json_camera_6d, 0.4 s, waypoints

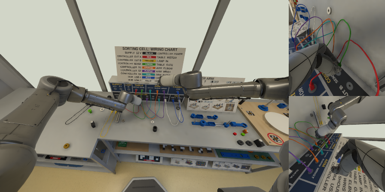R 132 -86 678, 2 -7 100, -100 -5 2, 16, tips 15 28 134, 16 74 136, 7 47 80, -11 43 71. L -83 45 858, -22 -8 97, -90 -37 -24, 0, tips 17 -40 135, 17 -60 136, 7 -49 67, -11 -47 60. Base. Camera 1499, 0 -72 -70
{"right": {"position": [0.132, -0.086, 0.678], "rotation": [-0.046, 0.996, 0.072, -0.999, -0.047, 0.017], "gripper": 0.016, "thumb": [0.015, 0.028, 0.134], "index": [0.016, 0.074, 0.136], "middle": [0.007, 0.047, 0.080], "ring": [-0.011, 0.043, 0.071]}, "left": {"position": [-0.083, 0.045, 0.858], "rotation": [-0.380, 0.925, -0.014, -0.898, -0.373, -0.235], "gripper": 0.000, "thumb": [0.017, -0.040, 0.135], "index": [0.017, -0.060, 0.136], "middle": [0.007, -0.049, 0.067], "ring": [-0.011, -0.047, 0.060]}, "base": [0.000, 0.000, 0.000]}

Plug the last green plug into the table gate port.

{"right": {"position": [0.132, -0.086, 0.678], "rotation": [-0.045, 0.996, 0.072, -0.999, -0.046, 0.018], "gripper": 0.017, "thumb": [0.015, 0.028, 0.134], "index": [0.016, 0.073, 0.136], "middle": [0.006, 0.047, 0.080], "ring": [-0.011, 0.043, 0.072]}, "left": {"position": [-0.082, 0.043, 0.865], "rotation": [-0.380, 0.925, -0.011, -0.898, -0.372, -0.233], "gripper": 0.000, "thumb": [0.019, -0.058, 0.129], "index": [0.020, -0.043, 0.129], "middle": [0.007, -0.049, 0.067], "ring": [-0.011, -0.047, 0.060]}, "base": [0.000, 0.000, 0.000]}
